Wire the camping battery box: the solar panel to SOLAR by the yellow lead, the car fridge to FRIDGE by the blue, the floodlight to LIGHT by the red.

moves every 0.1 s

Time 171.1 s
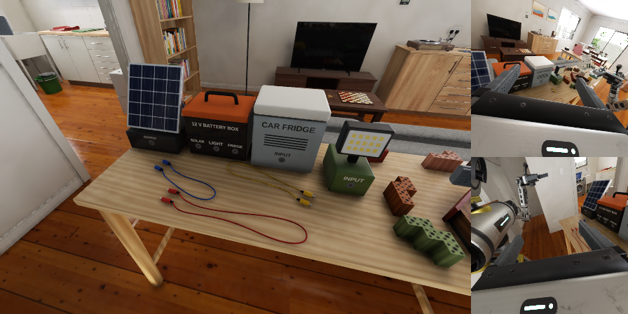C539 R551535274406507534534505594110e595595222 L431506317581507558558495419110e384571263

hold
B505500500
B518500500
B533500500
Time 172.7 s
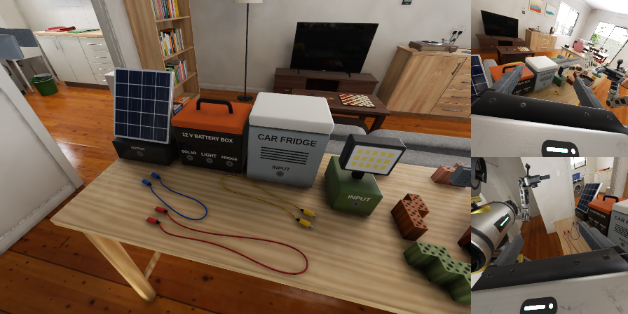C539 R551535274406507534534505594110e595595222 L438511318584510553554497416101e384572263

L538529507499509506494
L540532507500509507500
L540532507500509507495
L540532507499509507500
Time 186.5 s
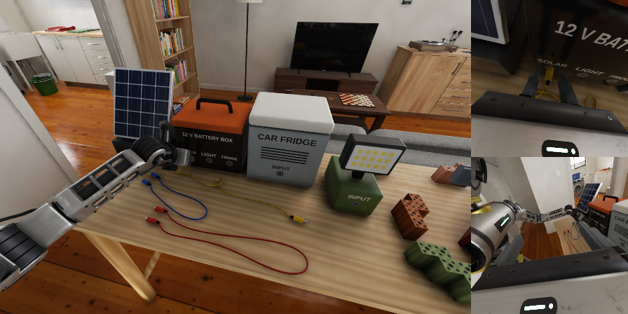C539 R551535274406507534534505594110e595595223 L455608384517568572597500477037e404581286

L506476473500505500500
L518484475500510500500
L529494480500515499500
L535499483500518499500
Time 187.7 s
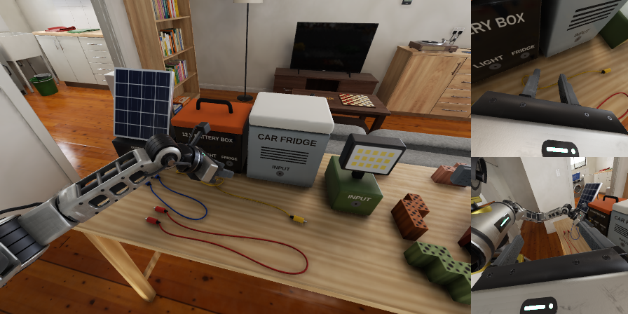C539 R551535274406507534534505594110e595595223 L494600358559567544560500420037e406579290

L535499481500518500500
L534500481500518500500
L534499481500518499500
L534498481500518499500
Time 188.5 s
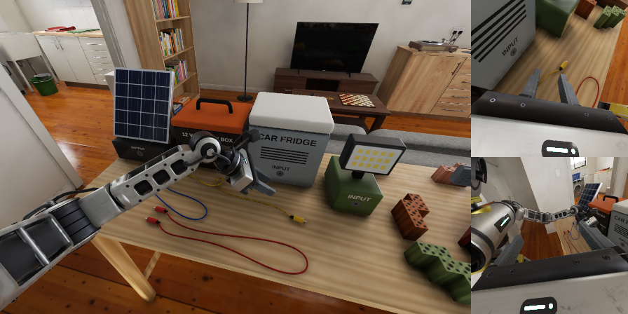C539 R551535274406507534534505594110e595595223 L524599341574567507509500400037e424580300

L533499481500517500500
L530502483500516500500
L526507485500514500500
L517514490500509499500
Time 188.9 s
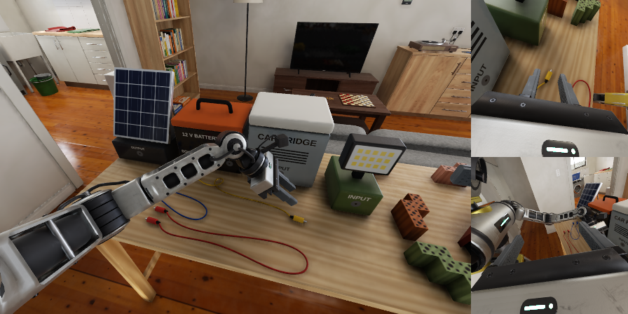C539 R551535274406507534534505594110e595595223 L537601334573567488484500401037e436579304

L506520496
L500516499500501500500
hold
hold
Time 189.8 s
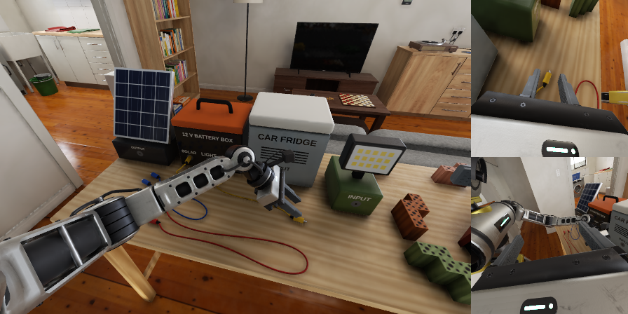C539 R551535274406507534534505594110e595595223 L541610332573567486480500402037e441582302

L507525499
L504522499499500501500
L502517500
L500510501500500500500
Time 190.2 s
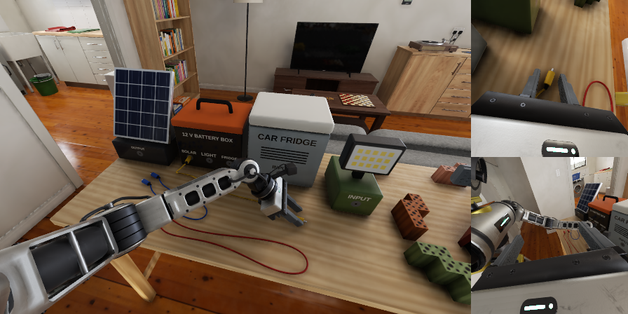C539 R551535274406507534534505594110e595595223 L544621332572567485480499402037e444584300

hold
hold
L500500500500500500464
hold
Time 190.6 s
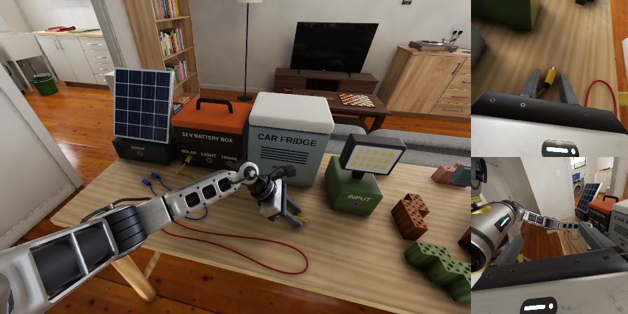C539 R551535274406507534534505594110e595595223 L544621332573567485480500402031e444585300

hold
hold
hold
hold
L499485500
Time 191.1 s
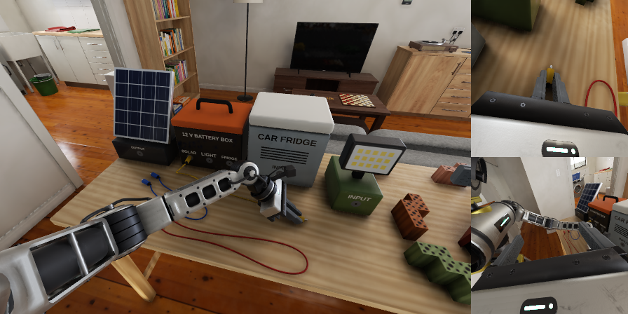C539 R551535274406507534534505594110e595595223 L544621332573567485480499402014e444585300

L496471500500499500500
L480470503501495500500
L463478504500490500500e461501494
L452488505499487500500
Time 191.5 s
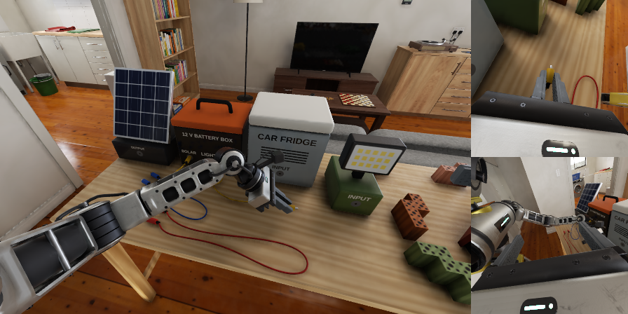C539 R551535274406507534534505594110e595595223 L535610333573567491488500401014e434583300

L449494506500486500500
L448496506500486499500
L448496506500486499500
L447497506500485500500
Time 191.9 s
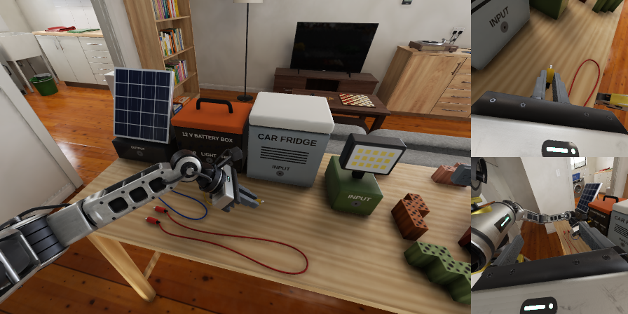C539 R551535274406507534534505594110e596595223 L512608336574567508510500401014e412581292

L447498507500485500500
L447498508500485500500
L447498508500485500500
L447499508500485500500
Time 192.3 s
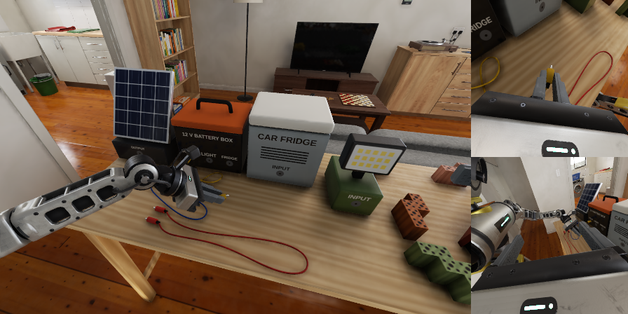C539 R551535274406507534534505594110e595595223 L485606339570567527536500407014e393573280

L446500509500485500500
L446501510500485500500
L446501510500485500500
L446501510500485500500
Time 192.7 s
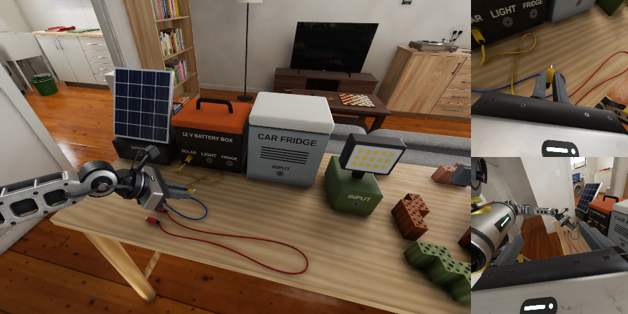C539 R551535274406507534534505594110e595595223 L464607342563566540554500416014e379557270

L446502511500484500500
L446502511500484501500
L445502511500484501500
L445502511500484500500
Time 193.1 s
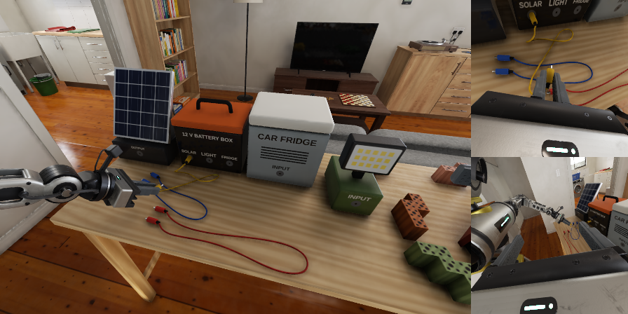C539 R551535274406507534534505594110e595595223 L437607347550567556575500433014e374533268

Re500500499 L446502511500485500500e502467500
Re500500500 L449502511500486500500e499487492
Re500500501 L453502512500487500500e496501488
L453502514500487500500e496506488
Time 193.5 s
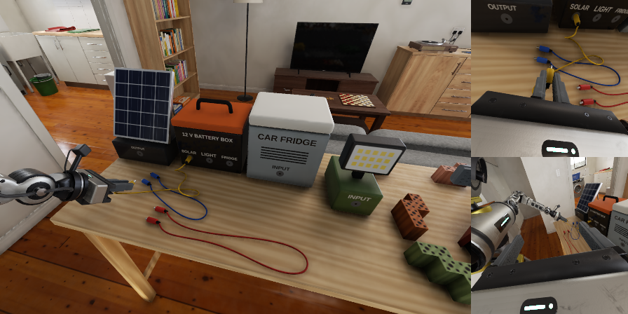C539 R551535274406507534534505594110e595595223 L416608352536567565587500451014e374526266

L449502517500486500500e497507492
L449503522500485499500e499508498
Re500499499 L453503528500485499500e501510508
Re501499499 L470502528499488500500e503513511
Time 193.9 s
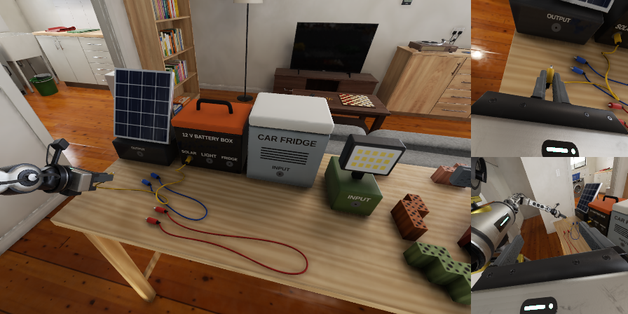C539 R551535274406507534534505594110e595595222 L396610363522566571596499471014e374530265

L492501523499493500500e502518509
L506499521500496501500
L511499520501497501500
L512499521e505530507
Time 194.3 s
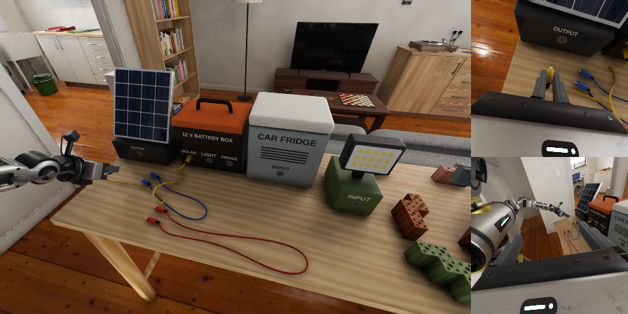C539 R551535274406507534534505594110e596595222 L398609372517567573597500477014e375539269

L516501525500498500500e509538510
L516505526
L513505527
L508506522
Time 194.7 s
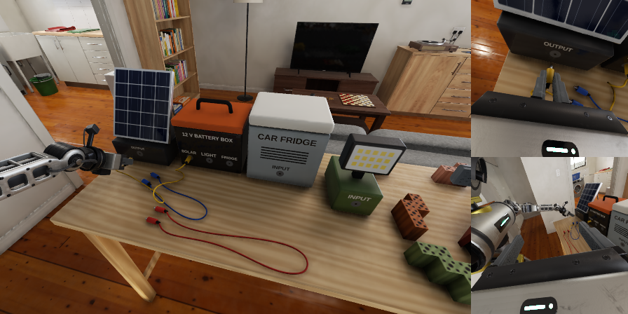C539 R551535274406507534534505594110e595595222 L404611383516567572598500479014e380555274

L504504512
hold
L500500500
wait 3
L501500501
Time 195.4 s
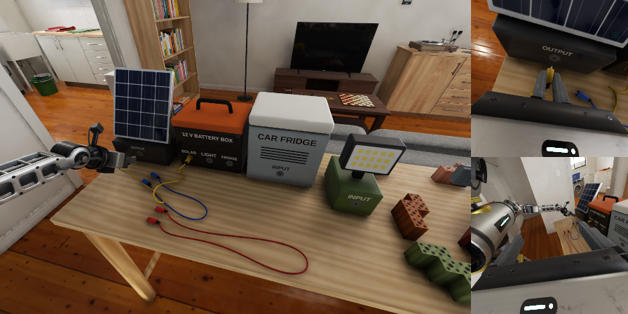C539 R551535274406507534534505594110e596595222 L405612385516567573598500479014e382558277

L502500503
L503500504
L503500505500501500500
L502501505499501500500
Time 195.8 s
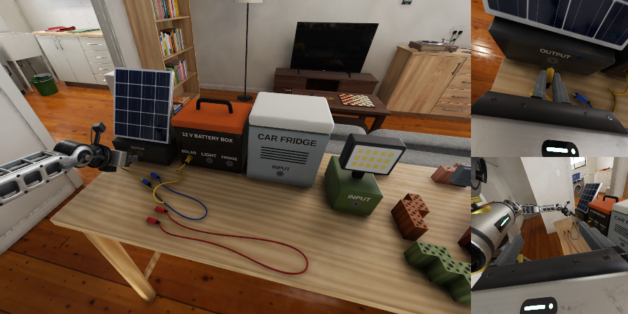C539 R551535274406507534534505594110e595595222 L406612387516567573598500478014e384559278

L502500505
L502499505
L501500505
L501500505
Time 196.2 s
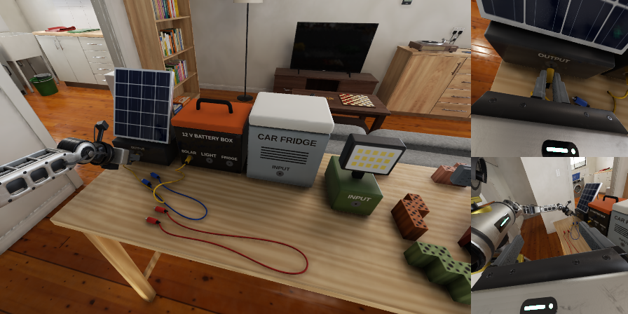C539 R551535274406507534534505594110e595595222 L407612389516568572597500478014e385561280

L501500505
L501499506
L502499507
L502499508
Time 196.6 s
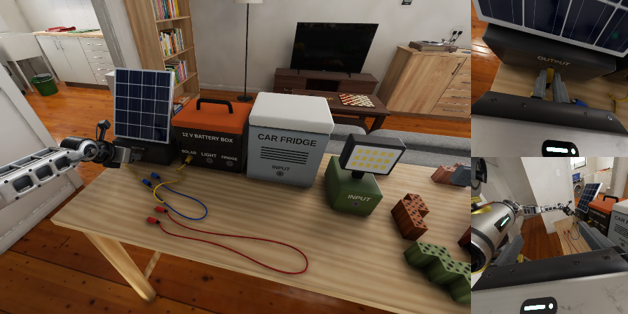C539 R551535274406507534534505594110e595595223 L407612391516568571597500478014e387562282

L502499509
L502499510
L503499511
L500501501500500500500
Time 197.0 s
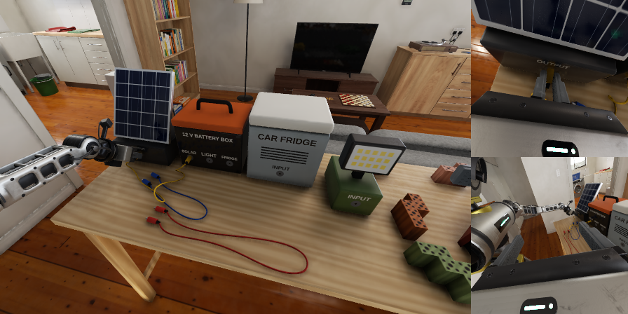C538 R551535274406507534534505594110e595595223 L407612393516569571597500478014e388563284

L500500501501500500500
hold
hold
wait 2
L501499501501500499500
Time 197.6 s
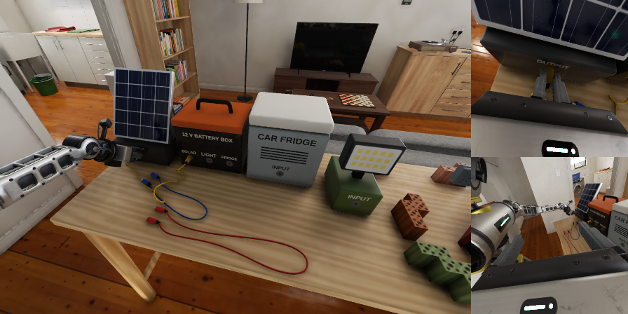C539 R551535274406507534534505594110e596595223 L407612392516569571597500478014e388562283

L501499500502500499500
L500499499
L500499498
hold
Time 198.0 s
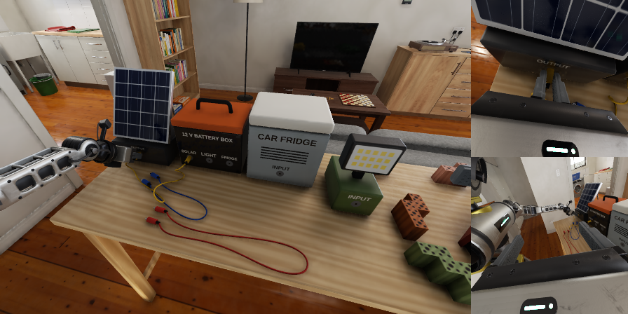C539 R551535274406507534534505594110e596595222 L407612392516567572598500478014e387562282

hold
L500499500
hold
hold
hold
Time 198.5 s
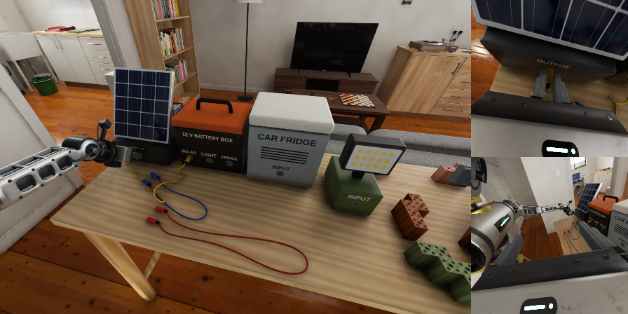C539 R551535274406507534534505594110e596595222 L407612392517567572597500478014e387562282

L500499499500500500517
hold
hold
hold
